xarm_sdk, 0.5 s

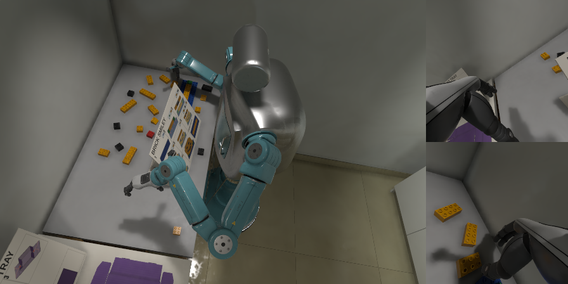R 306 -573 71, 0 0 -100, 18 -98 0, 52, tips 15 13 125, 22 80 126, 4 80 125. L 464 233 243, 0 0 -100, -100 0 0, 96, tips 15 12 123, 21 -106 124, 4 -106 125. Base. Camera 368 666 1232, -16 -53 -83, -99 12 11
right.set_servo_cartesian([305.7, -572.9, 71.4, 179.8, -0.1, 10.4])
right.set_gripper_position(462)
right.move_thumb(15.2, 12.9, 124.5)
right.move_index(21.6, 79.9, 125.8)
right.move_middle(3.9, 80.2, 125.0)
left.set_servo_cartesian([463.5, 232.8, 243.0, 179.7, 0.0, -90.0])
left.set_gripper_position(850)
left.move_thumb(15.2, 12.0, 123.1)
left.move_index(21.2, -105.7, 124.2)
left.move_middle(4.1, -106.2, 125.3)
base.move(0.0, 0.0, 0.0)

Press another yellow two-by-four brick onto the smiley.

right.set_servo_cartesian([338.6, -584.0, 74.6, 179.5, 0.1, -11.7])
right.move_thumb(15.3, 12.6, 124.5)
right.move_index(21.6, 79.9, 125.7)
right.move_middle(4.0, 79.9, 125.0)
left.set_servo_cartesian([463.6, 233.1, 242.9, 179.7, -0.1, -90.0])
